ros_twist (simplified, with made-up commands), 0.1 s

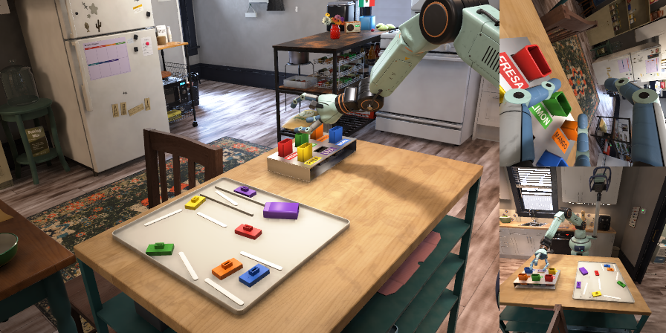R 760 -237 152, 91 8 -40, 32 -76 56, 75, tips 0 -46 147, 40 23 147, -39 22 147. Base. Camera -38 828 574, 64 -65 -40, -73 -68 -6

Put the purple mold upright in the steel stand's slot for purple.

twist: {linear: {x: -0.109, y: 0.155, z: 0.039}, angular: {x: -0.97, y: -0.04, z: 1.28}}
gripper: {position: 0.076}
thumb: {thumb_x: 0.000, thumb_y: 0.000, thumb_z: 0.000}
index: {index_x: 0.000, index_y: 0.000, index_z: 0.000}
middle: {middle_x: 0.000, middle_y: 0.000, middle_z: 0.000}
cmd_vel: {linear: {x: 0.000, y: 0.000}, angular: {z: 0.00}}
